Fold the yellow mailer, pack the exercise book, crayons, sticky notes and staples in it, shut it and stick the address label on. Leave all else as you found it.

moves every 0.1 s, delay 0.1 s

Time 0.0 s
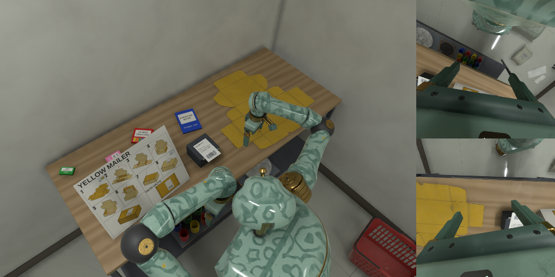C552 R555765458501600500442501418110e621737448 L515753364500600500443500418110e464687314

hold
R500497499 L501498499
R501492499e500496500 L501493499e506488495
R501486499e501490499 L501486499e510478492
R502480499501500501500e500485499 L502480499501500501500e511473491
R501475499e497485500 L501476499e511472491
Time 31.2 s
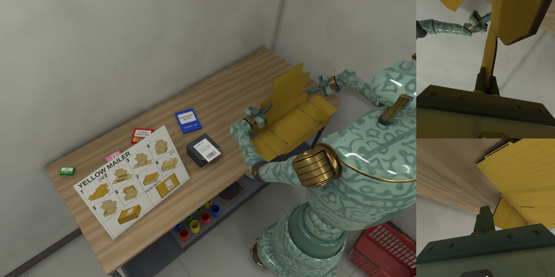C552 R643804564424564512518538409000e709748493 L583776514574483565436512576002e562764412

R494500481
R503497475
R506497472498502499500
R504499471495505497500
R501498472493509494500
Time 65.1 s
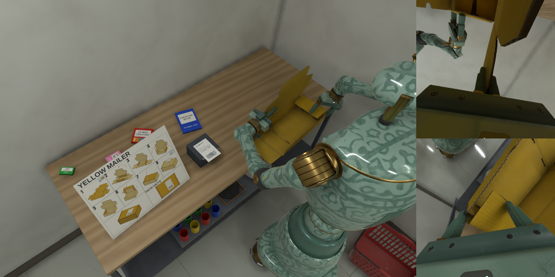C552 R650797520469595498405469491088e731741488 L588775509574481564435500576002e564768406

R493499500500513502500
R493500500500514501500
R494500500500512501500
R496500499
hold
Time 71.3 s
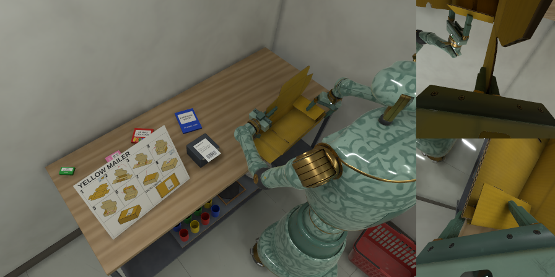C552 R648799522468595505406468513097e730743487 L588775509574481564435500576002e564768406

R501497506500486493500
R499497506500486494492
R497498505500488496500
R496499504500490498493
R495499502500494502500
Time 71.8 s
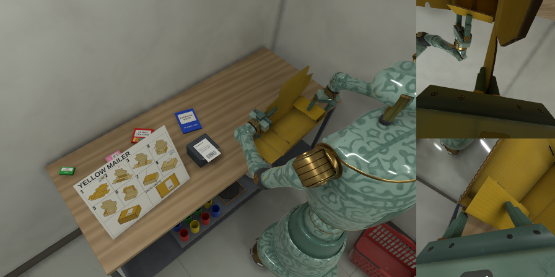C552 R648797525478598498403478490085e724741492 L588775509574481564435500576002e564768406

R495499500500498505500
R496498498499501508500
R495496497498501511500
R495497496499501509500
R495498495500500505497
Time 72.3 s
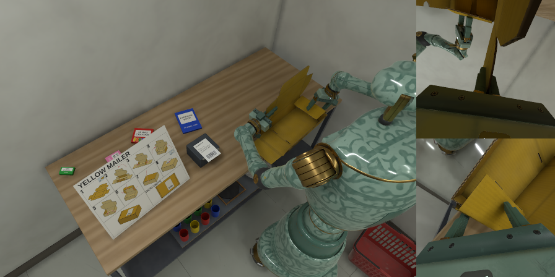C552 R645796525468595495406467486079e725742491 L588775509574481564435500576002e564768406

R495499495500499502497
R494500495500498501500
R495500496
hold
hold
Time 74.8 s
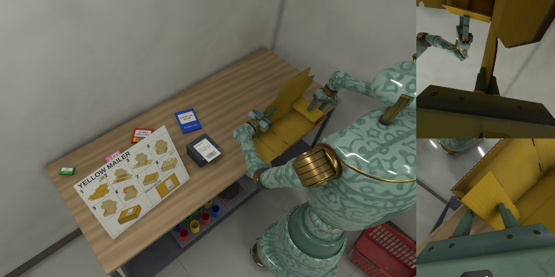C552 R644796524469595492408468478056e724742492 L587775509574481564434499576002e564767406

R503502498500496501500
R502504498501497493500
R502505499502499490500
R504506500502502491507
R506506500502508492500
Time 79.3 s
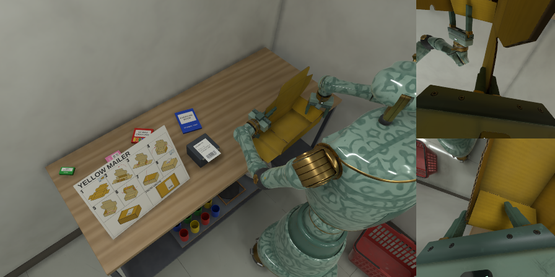C552 R646801521501600499403501526081e714741496 L587775509574481565434498575002e564768406

hold
hold
R502504502511504498495e502507494
R504507504520505497492
R504508503518494499500
R504509504512481500495
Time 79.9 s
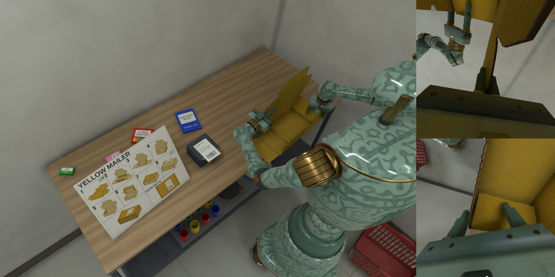C552 R647802521503599517404498529073e715743494 L588775509574481565434498575002e564767406

R503508506508475500500
R501507508506473500496
R496505510506473501500
R492504510505473502487
R490503511504473503500
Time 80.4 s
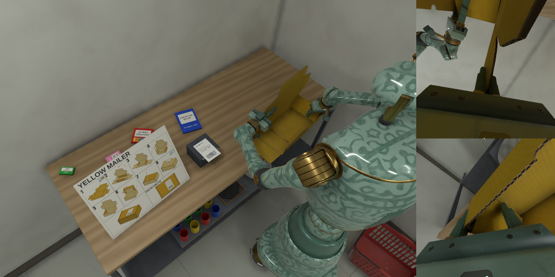C552 R648806525491595529402496481054e721744492 L587775509573481565433498575002e564768406

R487503512503473504490
R486503513501473505490
R484504512500475504490
R486506512503482498500
R484507511506490494500
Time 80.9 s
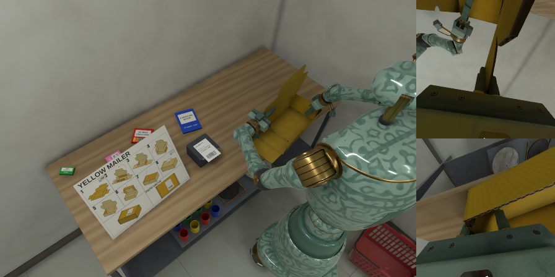C552 R642808532473594523422492438035e723741493 L587775509573481565433498574003e564768405

R488504510505496495500
R493500509502499498487
R498497507
R498495505500501500490
R499495503501501500490
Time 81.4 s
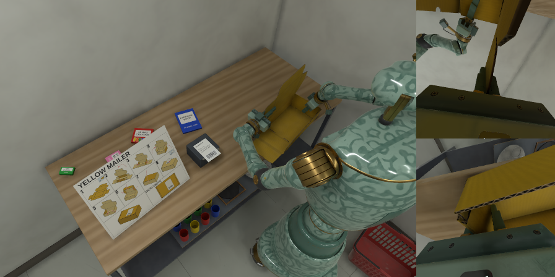C552 R639809537476594526426500432017e717742494 L586775509573481566433498574003e564768405

R498496501501501499492
R498496500501502499492
R497496500501502499494
R496497500501502499495
R496497500501503499495
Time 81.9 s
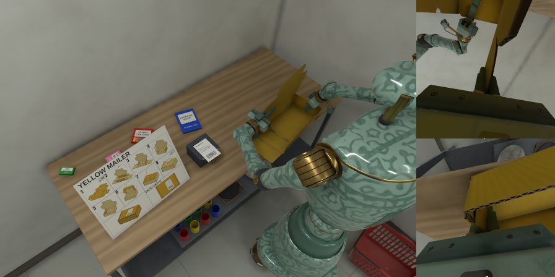C552 R640808537475594525427499431010e718741495 L586775509573480565433497574003e564768405

hold
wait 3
R499498497
R502498493
R503499491
R503499491500504499500
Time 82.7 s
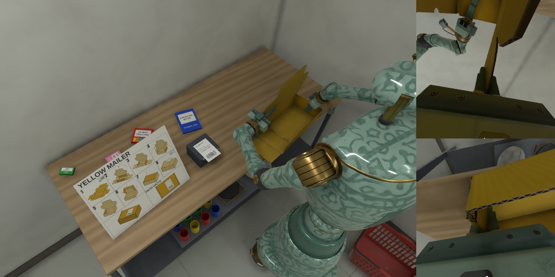C552 R641808535476594526427500431009e719741494 L587775509573480565433497574003e564768406

R504499491
R504499492500504500500
R502499495
hold
R499498499
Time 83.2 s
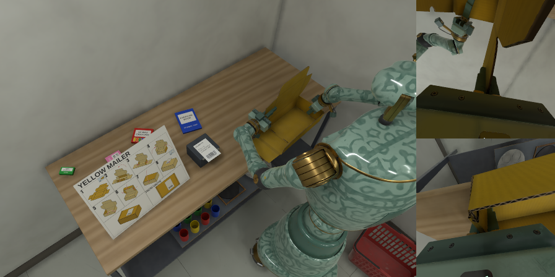C552 R643809532477594526426500433008e722741493 L587775509574481564434498575002e564767406

hold
R499499499500502500509
R499505500
R499511500
R500512499500501499509
R500512499
hold
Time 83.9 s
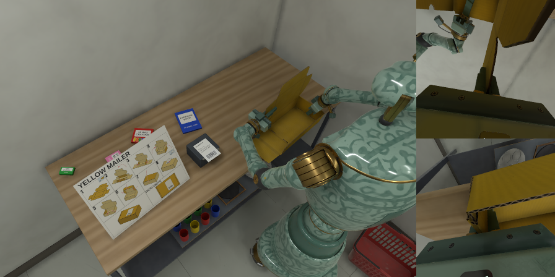C552 R643810532476594526425500433010e722742492 L588775509574481564434498575002e564767406

R500511500
hold
R499512500
hold
hold
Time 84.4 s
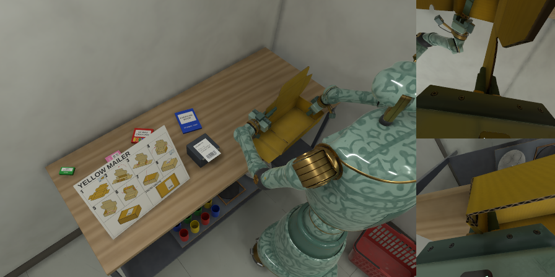C552 R643811532477594526425500433010e721742492 L588775508574481564434498575002e564767406

hold
R499513500
R499514500
R499515500
hold
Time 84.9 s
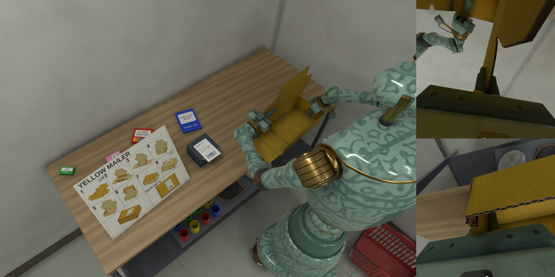C552 R643811532477594526425500433010e721742492 L588775508574481565434498575002e564767406

R499515500
hold
R499516500
hold
hold
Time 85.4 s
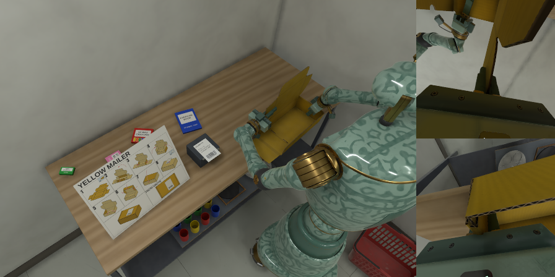C552 R643811532478594526425500433010e721743492 L588775508574481565434498575002e564767406

hold
hold
hold
hold
R499516500
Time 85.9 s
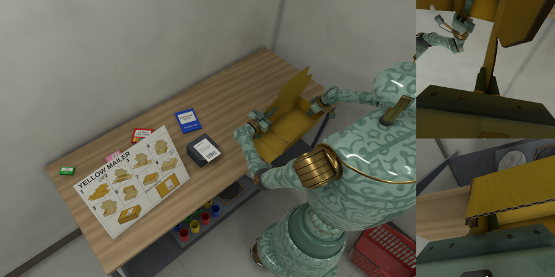C552 R643811532478594525425500433010e721743492 L588775508574481564434498575002e564768406

hold
hold
R499516500501501501504 L501501502499501500520
hold
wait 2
R499513500 L493502498496498503513
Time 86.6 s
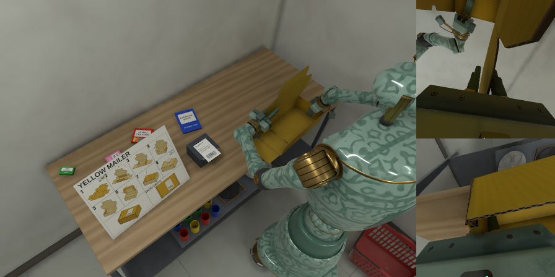C552 R643812532478594525425501433009e720743492 L588775508575481564435498576022e564767406

R499508500 L485505490491495509500
R499505500 L480506483486494514505
L479505480484496518500
L479506479482497519497
L478510479481496518500
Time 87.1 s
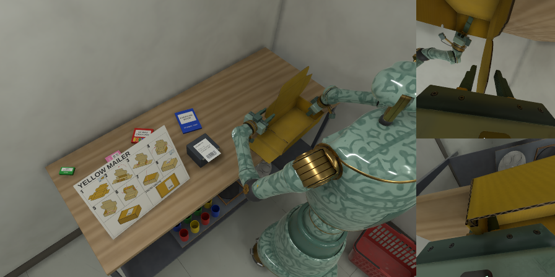C552 R643811532478594525425501433009e721743492 L579778501570513570429499571040e553767393

L478514479480493517493
L480518480481490516500
L482521484484486516493
L484524490489483516500
L487525497494481516493
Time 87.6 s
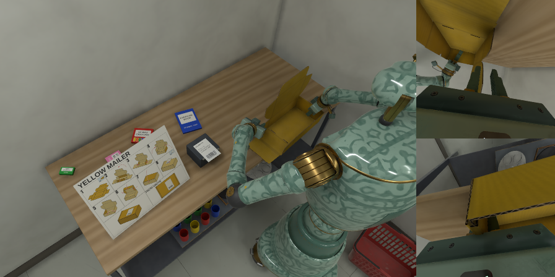C552 R643811532478594525425501433009e721743492 L568786490546555570418497556023e535757381

L489524502498480516500
L491518503500484512494
L495509502500491506500
L498503501500497502497
L500501501
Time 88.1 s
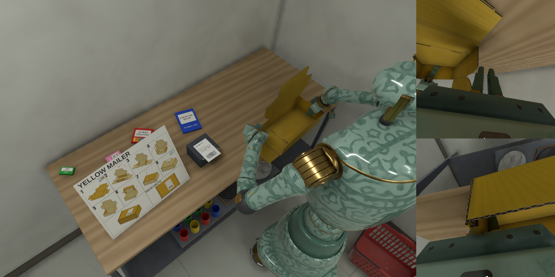C552 R643811532478594525425501433009e721743492 L564795490515563576408481534004e543764378

hold
Le493496502
Le479485505
L501500501e469476508
L501501500e468472511
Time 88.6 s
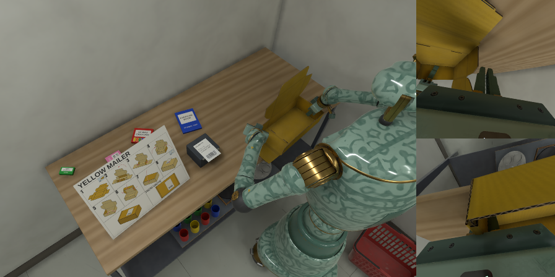C552 R643811532478594525425501433009e721743492 L564795490515563576408480534004e540761379

L500501499499501499500e472472512
Le475472513
L500501500e478473514
Le481474515
L500501500e484474515
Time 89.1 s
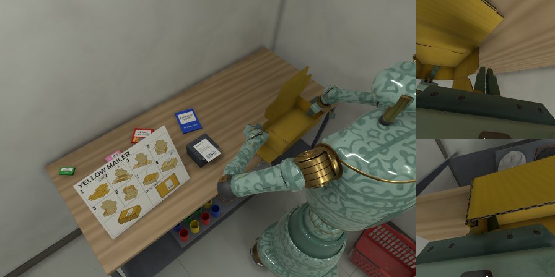C552 R643812532478594525425501433009e721743492 L564795490515563576408480534004e526747385

Le486474516
L500501500499500500500e488474517
L501501500e490475517
Le492476517
L500501500e495482513
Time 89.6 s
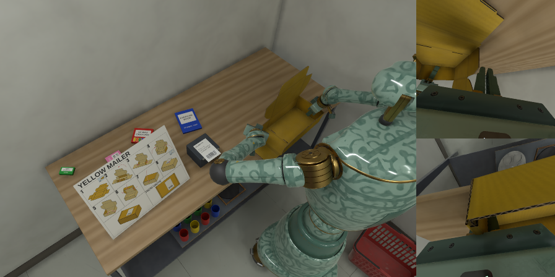C552 R643811532478594525425501433009e721743492 L564795490515563576408480534004e518733393

hold
L500500500
hold
hold
L498517504501496509497
L496532508502492517500
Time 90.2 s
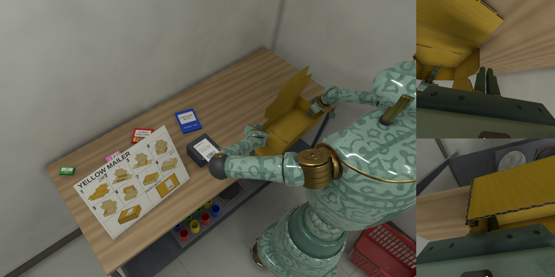C552 R643811532478594525425500433009e721743492 L564795490515563576408481534004e517729396

L503526511502492515500
L512511512501495509500
L518503508e513509516
L521500503
L524499495
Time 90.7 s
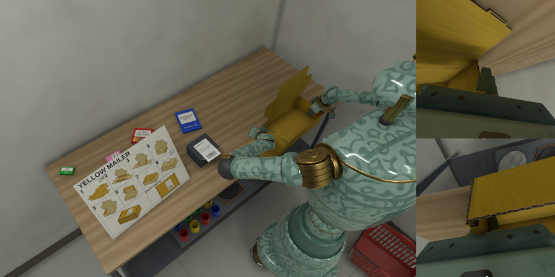C552 R643812532479594525425501434009e720743493 L567804495494563578411461525000e526740403

L525499490499498498500
R498505499501499502504 L524499490495493495500
L526499494492488493500
L526499500490484491500
L526499503488481489500e528515521
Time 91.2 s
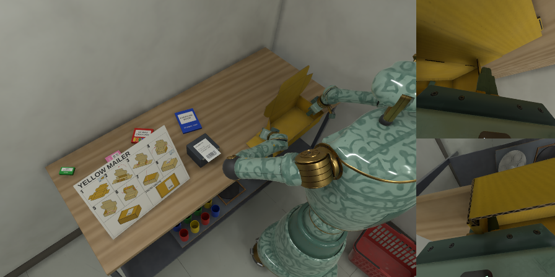C552 R643811532478594526425501434009e721742492 L580804491491568573407468518000e532746406

L524498508488478488500e531513524
L523498512488477487500
L520499515488476487500
L517499518488476487500
L512499520488476487500
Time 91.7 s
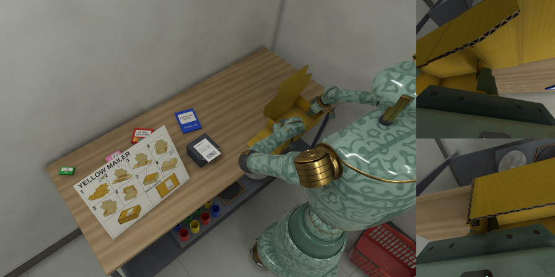C552 R643811532478594526425501434009e721743492 L592803496483584551402491483000e549754418

L507499522489477489500
L503499523493484493500
L499498523497492496500
L497498516
L498498507501500500500
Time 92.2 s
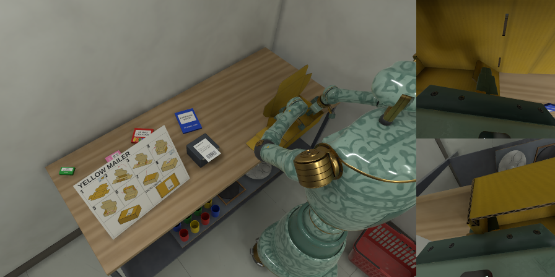C552 R643811532478594526425501434009e721743492 L596803507484594531412501452000e564751430

L500499500502502501500
L500500495502504502500
L499501483505511506500e482506486
L497502471507515508500e472510475
L492501467505505502500e474511472
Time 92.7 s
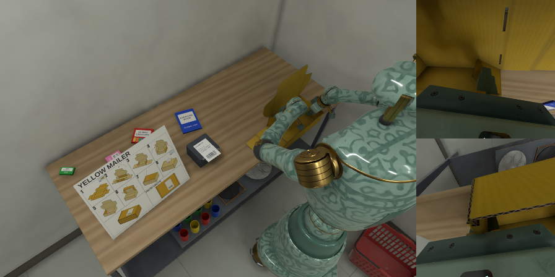C552 R643811532478594525425500434009e721743492 L595802506483592536409499459000e561752428

L487499471501490494500
L485498478497479488500
L485498481496475485500
L484498475495479485500
L484499465495485487500
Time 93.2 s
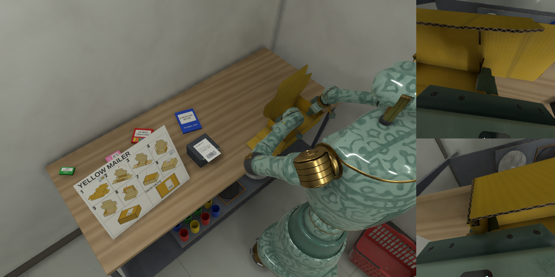C552 R643811532478594525425501434009e721743492 L589802491486593536419510443000e553757415

L492502451496493490500e477506461
L504505441497498493500
L522507442498500496500
L535506453
L537505474
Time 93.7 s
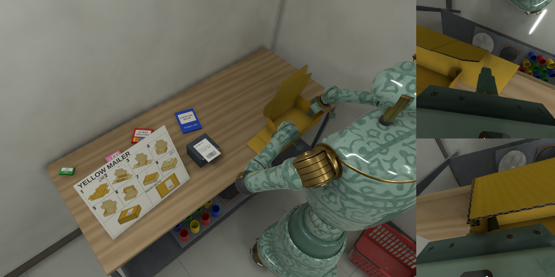C552 R643811532478594526425501434009e721743492 L590803466498596529430520432000e545762396

L532505493
L526504508500500502500
L519503516500500503500
L507501517
L494500516501500501500
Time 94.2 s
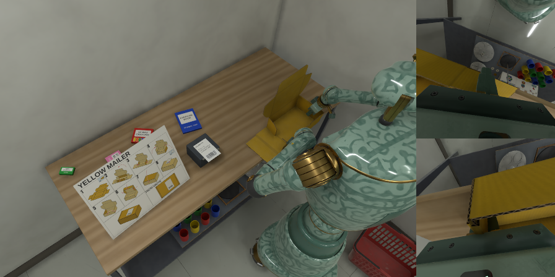C552 R643811532478594526425501434009e721743492 L605805462496595529429518432000e556767398

L486499516e490493509
L483498519
L486499523
L491499526
L499498527
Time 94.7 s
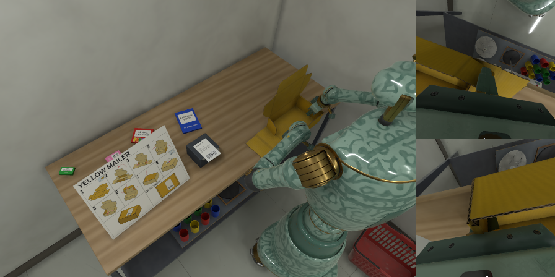C552 R643811532478594526425501434009e721743493 L599805472495595530429518432000e554764404

L505498527
L511498525
L515498523
L520498518
L524500513
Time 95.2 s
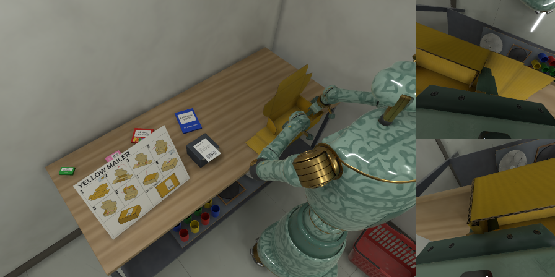C552 R643811532479594526425501434009e721743493 L602804485495595530429517431000e560762414

L525500507
L523500502e514499508
L514500499
hold
L498500499
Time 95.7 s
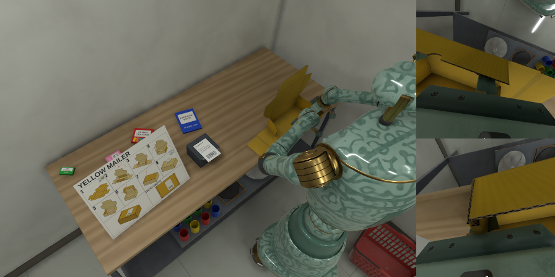C552 R643811532477594526426500433009e721743492 L613804489494595530429517432000e568761420

L491500499
L477500494
L464501488501500499500
L460499475507500493500
L462497462513500487500
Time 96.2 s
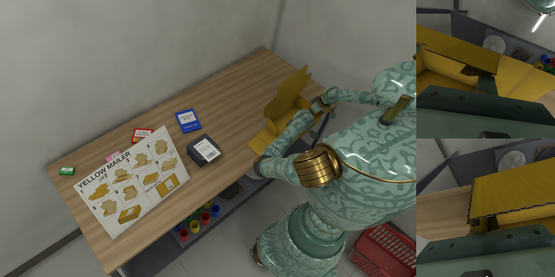C552 R643811532478594525426500433009e721743492 L604804486495595531429519432000e561762415

L468501451516500484500
L476507446516500483500e452486411
L486514444516500484500e465479413
L495518445514500485500
L502519452511500488500
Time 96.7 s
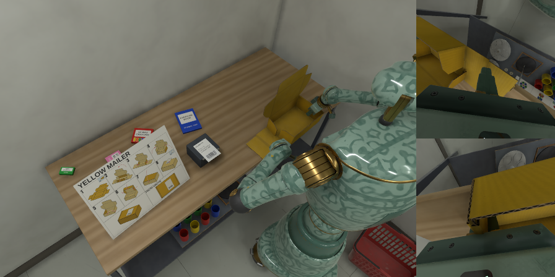C552 R643811532478594526425500433009e721743492 L590806461519581555439554442000e536758373

L505517463509500492500
L504510480505500496500
hold
L500501501
hold
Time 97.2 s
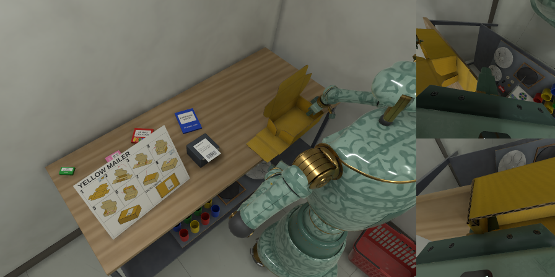C552 R643811532478594526425501433009e721743492 L591813444529570565447568450000e536753353

L499502501
L494515502499501500500
L487529505498502500500
L481530512
L478523518499502500500
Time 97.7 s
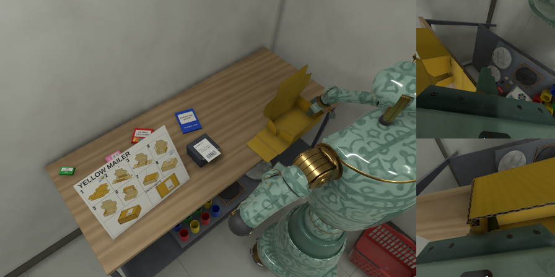C552 R643811532478594526425501433009e721743492 L589819445530571564446568450000e535753355

L477512522
L478501523
L484491516
L490483509e487487509
L495475504
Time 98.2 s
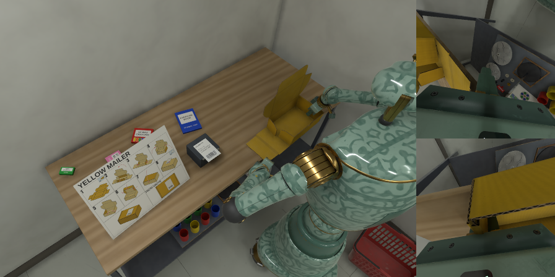C552 R643811532478594525425501433009e721743492 L577824455531572563445567450000e529751365

L498470502
L502469503498500501500
L504470505497500503500
L506471508497500504500
L507473511496500504517
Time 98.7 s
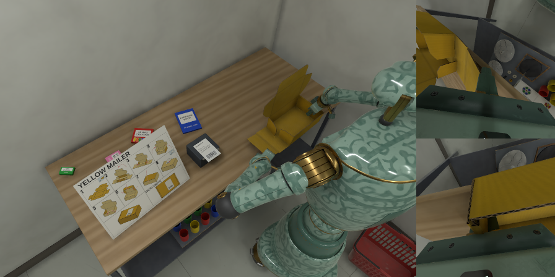C552 R643811532478594526425501434009e721743492 L577809457529574561444565448000e524744366

L506473514495500505500
L505474516496501505530
L506475518496501505500
L507477520496500505515
L508480523496500504500
